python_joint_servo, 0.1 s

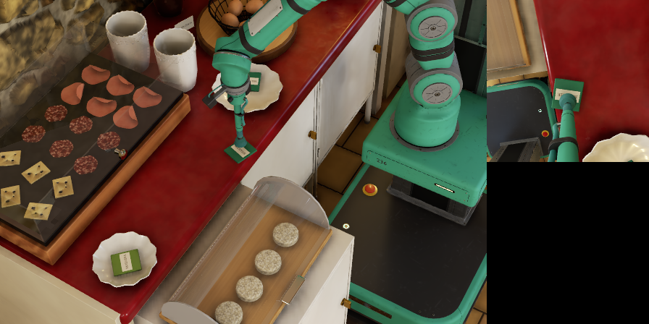R joints 58 10 24 103 -13 50 -71, 304 -395 29, 0 0 -100, 0 -100 0, 40. Torso joints 432. Camera 1414 406 1605, -52 -37 -77, -53 85 -5
arm.servo_j([1.015, 0.171, 0.424, 1.805, -0.232, 0.865, -1.239])
arm.gripper.move(0.040)
torso.move(0.432)

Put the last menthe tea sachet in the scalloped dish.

arm.servo_j([1.008, 0.191, 0.446, 1.802, -0.218, 0.817, -1.218])
arm.gripper.move(0.000)
